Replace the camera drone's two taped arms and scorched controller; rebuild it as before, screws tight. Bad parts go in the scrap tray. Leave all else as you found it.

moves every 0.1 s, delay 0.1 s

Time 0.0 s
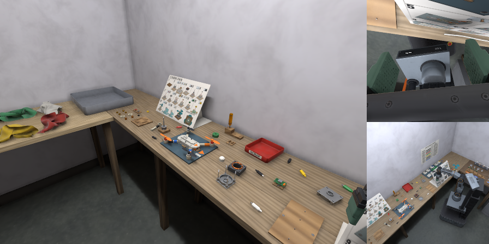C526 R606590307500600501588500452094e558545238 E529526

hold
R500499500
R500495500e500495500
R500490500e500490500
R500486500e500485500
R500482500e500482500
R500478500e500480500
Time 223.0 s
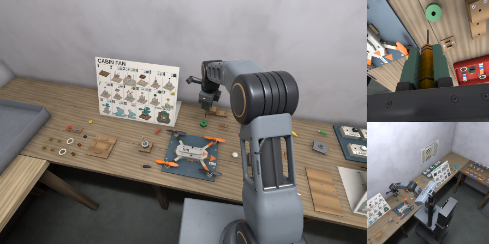C552 R528646384500600501536499593016e539558309 E508552

R482500462500449500500
R482500461499449500500
R482503462499449500500
R484505464500449500500
R486507469500449500500
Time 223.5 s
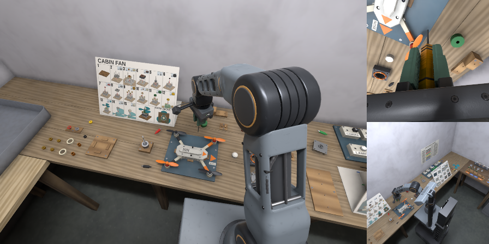C552 R518647363500600501445499583016e536548297 E508552

R489509475500449500500
R492511483500449500500
R495511490500452500500
R498508495499470500500
R500503498499489500500
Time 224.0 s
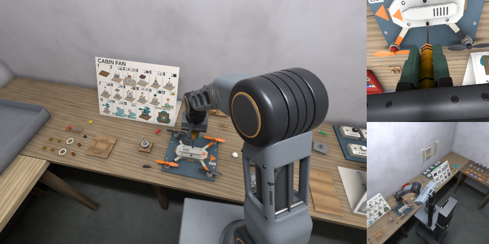C552 R512652352500600501400500505016e534546292 E508552

R500500500
hold
R500500500500502500500
R501505500501507500500
R501509501501512500500
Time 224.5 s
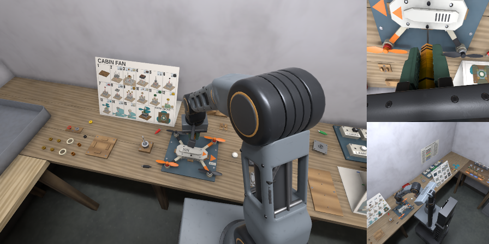C552 R512653351500600500400500496016e533546293 E508552

R501508501500509500500
R500504500500504500500
R500503500
R500504500
hold
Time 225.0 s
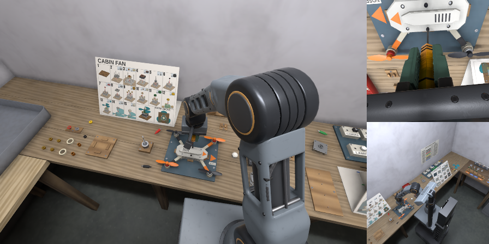C552 R513656351500600501400500508016e533548294 E508552

hold
R501500500500524500500
R501500500500548500500
R501501500500558500500
R500501500500558500500
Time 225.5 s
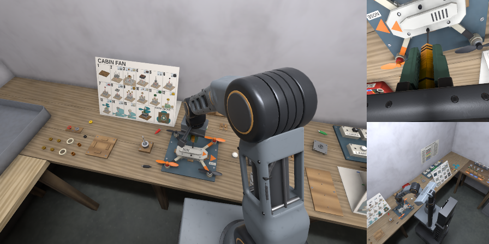C552 R513657351500600501409499541016e533548295 E508552

R500500500500558500500
R500500500500559500500
R500500500500559500500
R500501500500558500500
R500500500500558500500
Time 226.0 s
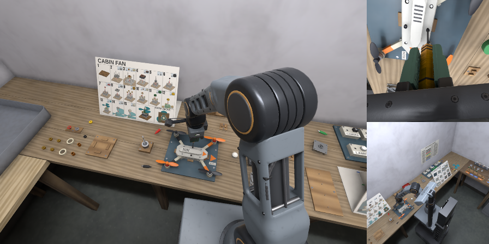C552 R513657351500600501495499600016e533548295 E508552

R500500500500559500500
R500501501500559500500
R500501501500558500500
R500500501500558500500
R500500500500559501500
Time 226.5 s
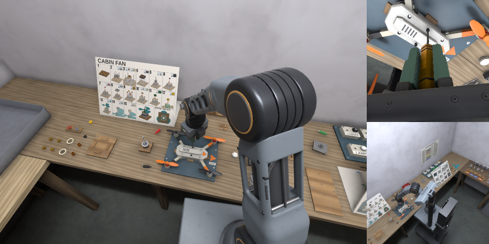C552 R513657351500600501586500551016e533548295 E508552

R500500500501559501500
R500501500500558500500
R499500501500558500500
R500500501500559500500
R500500500501559500500
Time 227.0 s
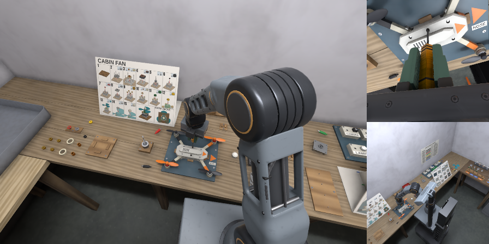C552 R513657351500600500585500448016e533548295 E508552

R500500500501558500500
R500500500500558500500
R500500500500559501500
R501500500501559501500
R500500500501558500500
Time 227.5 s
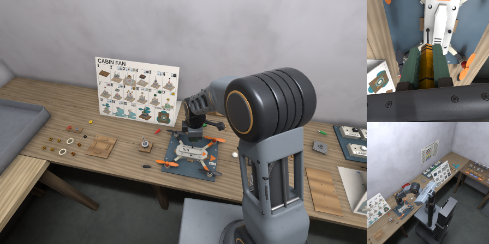C552 R513657351499600501493501400016e533548295 E508552

R500500500500558500500
R500500500500554500500
R501498500500530500500
R501496500500500500500
R500496501500471500500
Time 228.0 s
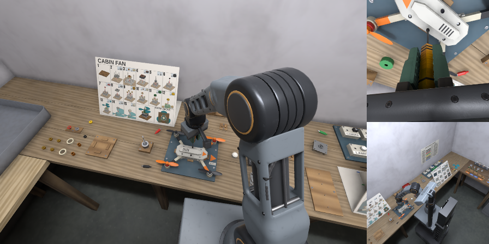C552 R513657351500600501416500445016e533548295 E508552

R500498501500451500500
R500500500500442500500
R500500500500441500500
R500500500500441500500
R499500500500441500500
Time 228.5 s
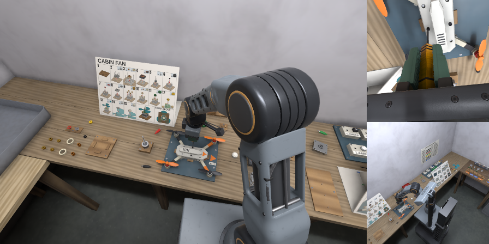C552 R513656351499600501485501401016e533547294 E508552

R499500500500441500500
R500500500500441500500
R500500500500441500500
R500500500500441500500
R500499500500440500500
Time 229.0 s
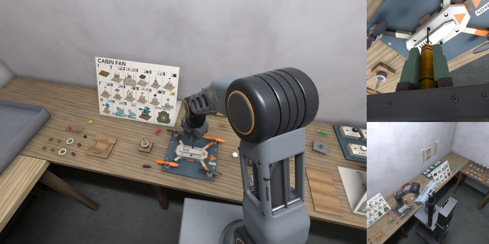C552 R512656351499600501581501442016e533548294 E508552

R500499500500440500500
R501500500500441500500
R501500500500441499500
R500500499501441499500
R500500499500440500500
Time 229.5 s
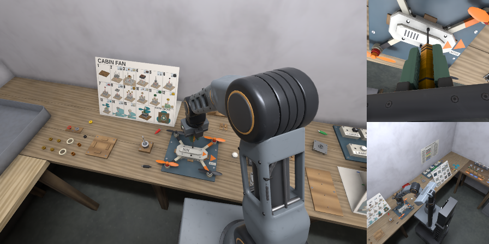C552 R513656351500600500589500546016e533548294 E508552

R500500500500440500500
R501500501500441500500
R500499500500441500500
R500499500500441500500
R500500500500440500500
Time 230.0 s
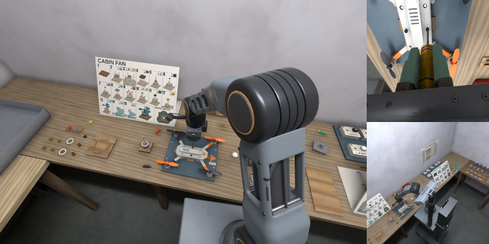C552 R513656351500600501498499600016e533547294 E508552

R501500500500440500500
R501500500500441500500
R500501500500445500500
R500503500500465500500
R500503500
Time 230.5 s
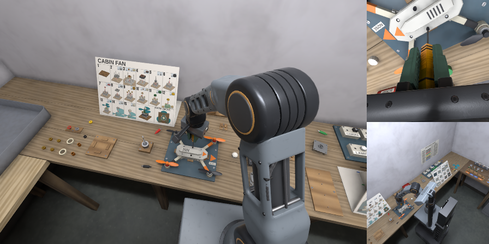C552 R513656351500600501411499545016e533548294 E508552

R500502500
R500501500501500500500
hold
hold
R500500500500523500500
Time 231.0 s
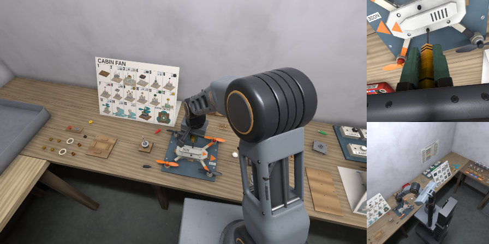C552 R513657351500600501406499535016e533548295 E508552

R500500500500546500500
R500500500500555500500
R500500500500555500500
R500500500500555500500
R500500500500555500500
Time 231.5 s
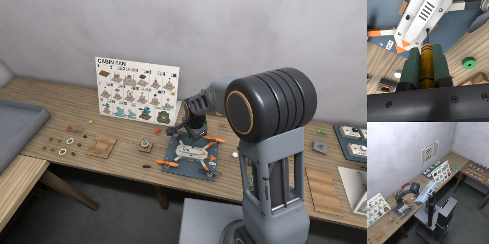C552 R513657351500600501454499589016e533548295 E508552

R500500500500556501500
R500500500500556501500
R500500500500556500500
R499500500500555500500
R499500500500555501500
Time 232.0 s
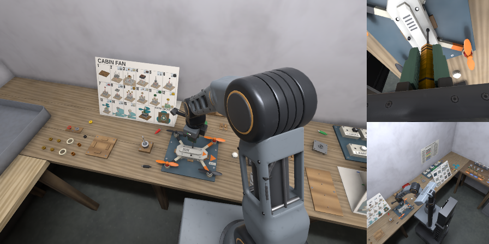C552 R513657351500600501553499585016e533548295 E508552

R500500500500556501500
R500500500500556501500
R500500500500556500500
R500500501500556500500
R500500501500555501500
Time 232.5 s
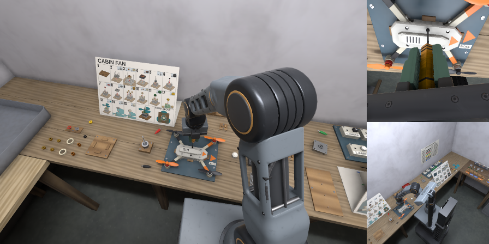C552 R512657351500600501600500497016e533548295 E508552

R500500500500555501500
R500500500500556500500
R500500500500556500500
R500500500500556501500
R501500500500556501500
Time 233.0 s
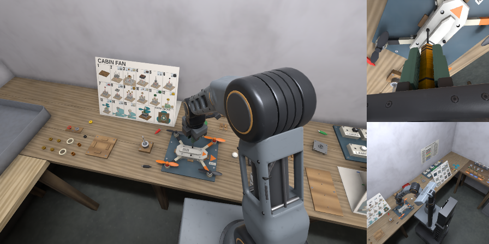C552 R513657351500600501549501413016e533548295 E508552

R501500500500556500500
R501500500500556500500
R500500500500556500500
R500500500500556500500
R500500500500551499500
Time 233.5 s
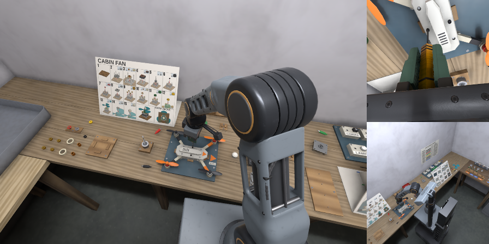C552 R513657351499600501449500414016e533548295 E508552

R500498500
R500496500500499500500
R500496500500471500500
R500498501500451500500
R500499501500442500500
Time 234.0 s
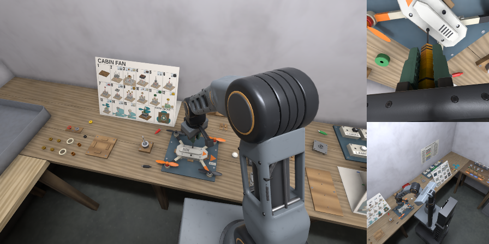C552 R513656351500600501428501430016e533547294 E508552

R500500500500441500500
R500500500500442500500
R500500500500441500500
R500500500500441500500
R500500499500441500500
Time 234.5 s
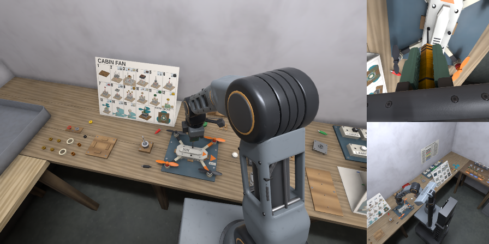C552 R513656351499600501528501404016e533547294 E508552

R500500500500441500500
R500500500500440500500
R500500500500440500500
R500499500500441499500
R500499500500441499500
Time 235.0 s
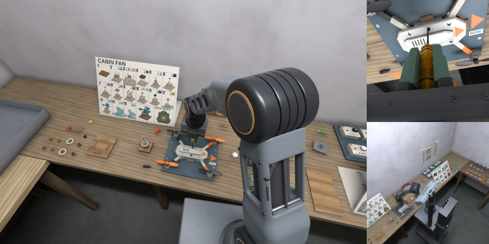C552 R512656351499600501598501482016e533547294 E508552

R500500500500440500500
R500500500500440500500
R500500499500441500500
R500500499500441500500
R501500500500441500500
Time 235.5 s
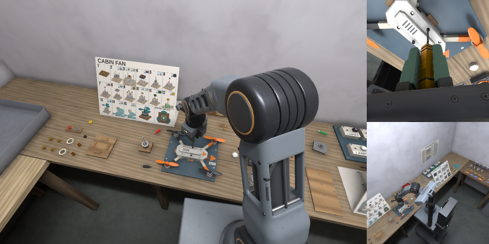C552 R512656351500600501560500580016e533547294 E508552

R501500501500441500500
R501500500500440500500
R500499500500440500500
R500499500501441500500
R500500500501441500500
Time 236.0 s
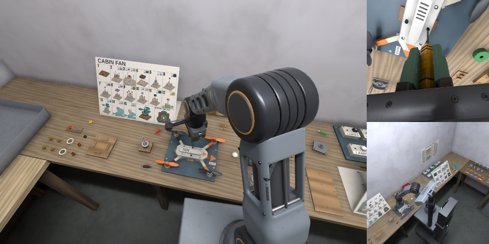C552 R513656351500600500455499589016e533547294 E508552

R500501500500444500500
R500503500500465500500
R500504500500488500500
R501502500500498500500
hold
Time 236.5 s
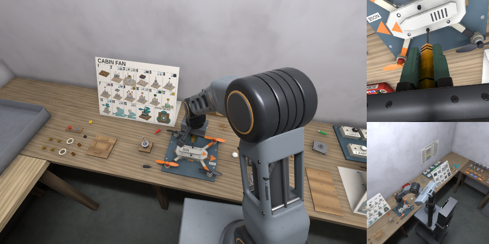C552 R513657351499600501406499535016e533548295 E508552

hold
R500500500
R500500500500504499500
R500500500500523500500
R500500500500543500500
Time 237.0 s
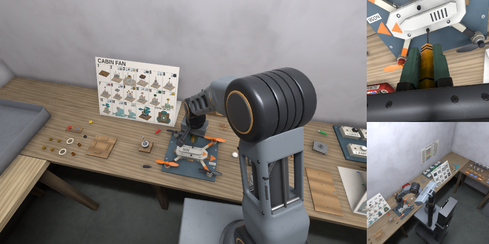C552 R513657351500600501408500540016e533548295 E508552

R500500500500553500500
R500500500500555500500
R500500500500556500500
R500500500500556500500
R500500500500556500500
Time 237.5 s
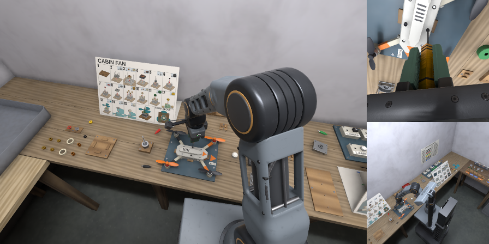C552 R513657351500600501484499599016e533548295 E508552

R500500500500555500500
R500500500500556500500
R500500500500556500500
R500500500500556501500
R500500500500555501500
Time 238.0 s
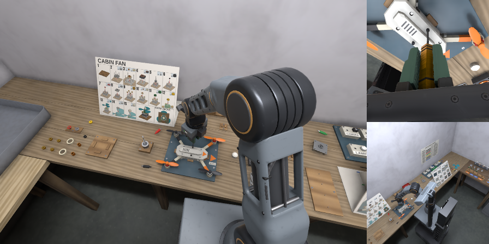C552 R513657351500600501577499564016e533548295 E508552

R499500500500555500500
R499500500500556500500
R499500500500556501500
R500500500500556501500
R500500500500556501500
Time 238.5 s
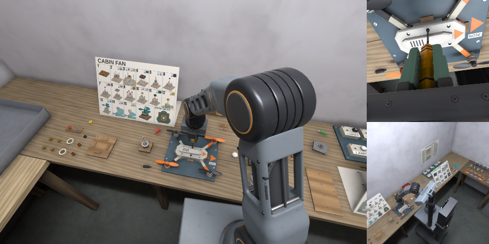C552 R512657351499600501594501467016e533548295 E508552

R500500500500555500500
R500500500500555500500
R500500500500556500500
R500500500500556501500
R500500500500556501500
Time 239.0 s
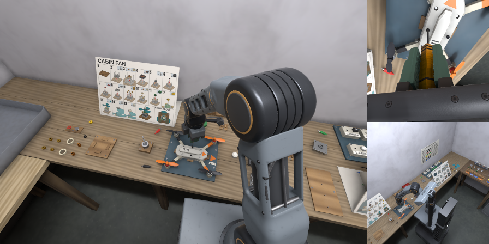C552 R512658351500600501519501402016e533548295 E508552

R500500500500556500500
R500500500500556500500
R500500500500555500500
R501500500500551500500
R501498500500528500500
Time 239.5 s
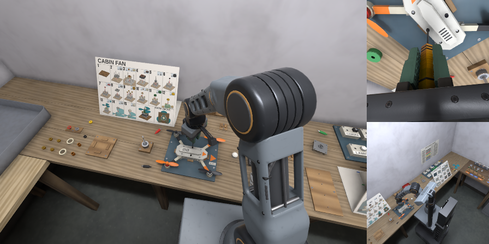C552 R512658351499600501426500433016e533548295 E508552

R501496500500500500500
R500496500500471500500
R500498501501451500500
R500499500500443500500
R500500500500441500500
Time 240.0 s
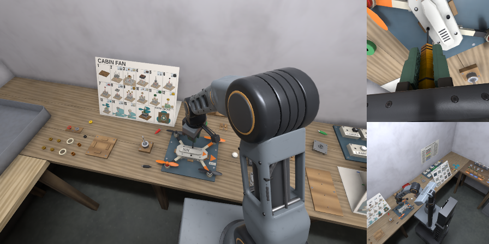C552 R513656351499600502453501412016e533547294 E508552

R500500500500441500500
R500500500500441500500
R500500500500441500500
R500500500500441500500
R500500500500441500500
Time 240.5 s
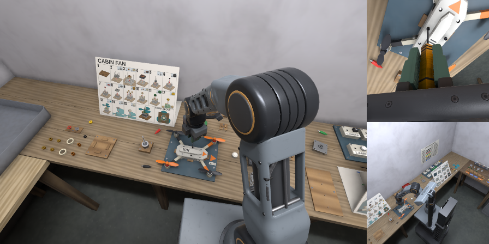C552 R513656351499600501558501418016e533547294 E508552

R499500500500440500500
R499500500500440499500
R500500500500441499500
R500499500500441500500
R501499500500440500500
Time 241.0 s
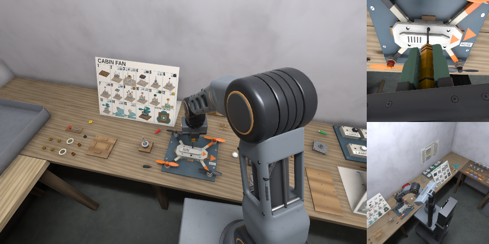C552 R512657351500600501599500515016e533548295 E508552

R501500500500440500500
R500500500500441500500
R500500500500441500500
R500499499500440500500
R500500499500440500500
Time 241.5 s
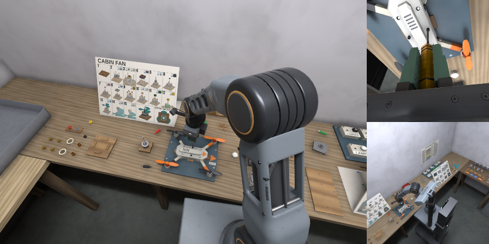C552 R513656351500600501531499595016e533548294 E508552

R500500500500441500500
R501500500500441500500
R501500500500441500500
R501500500501441500500
R500501500501445500500
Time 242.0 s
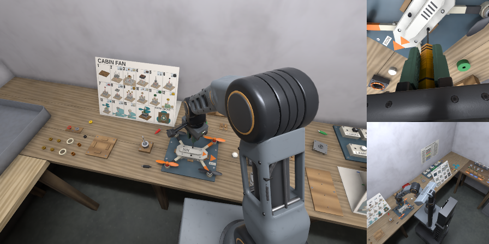C552 R513657351500600501429499570016e533548294 E508552

R500502500500465500500
R500504500500487500500
hold
R500500500500500500500
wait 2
R500500500500523500500
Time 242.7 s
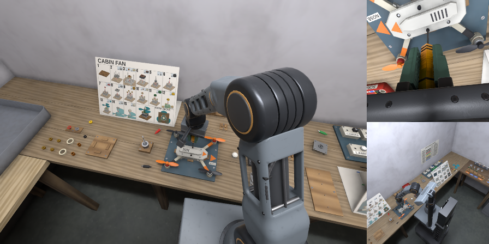C552 R513658351500600501406499535016e533548295 E508552

R500500500500546500500
R500500500500555500500
R500500500500555500500
R500500500500555500500
R500500500500555501500
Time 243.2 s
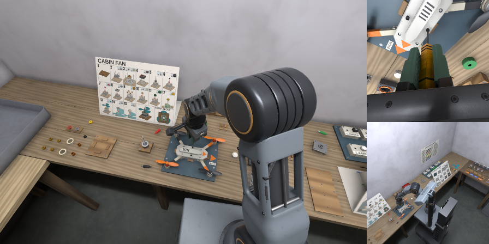C552 R513658351500600501454499589016e533548295 E508552

R500500500500555501500
R500500500499556500500
R500500500499556500500
R499500500500556500500
R499500500500556500500
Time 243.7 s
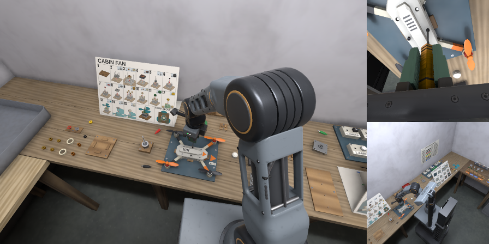C552 R513658351500600500553500585016e533548295 E508552

R499500500500555501500
R500500500500555501500
R500500500500556500500
R500500500500556500500
R500500500500556501500
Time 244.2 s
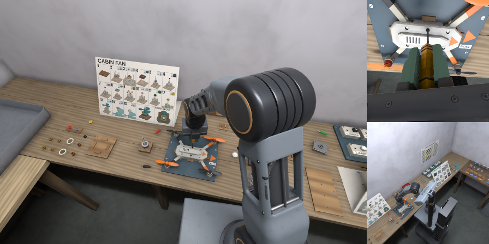C552 R512658351500600501600500497016e533548295 E508552

R500500500500556501500
R500500500500556500500
R500500500500555500500
R500500500500555501500
R500500500500556501500
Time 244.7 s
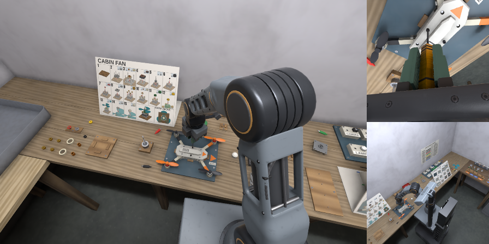C552 R513658351499600501549501413016e533548295 E508552

R501500500500556500500
R500500500500556500500
R500500500500556500500
R500500500500556500500
R500500500500551500500
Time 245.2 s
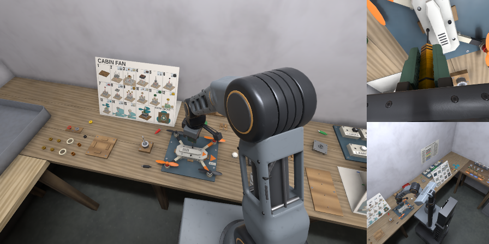C552 R513658351499600501449501414016e533548295 E508552

R500498500
R500496500500500500500
R500496500500473500500
R500498501500455500500
R500499501500448500500
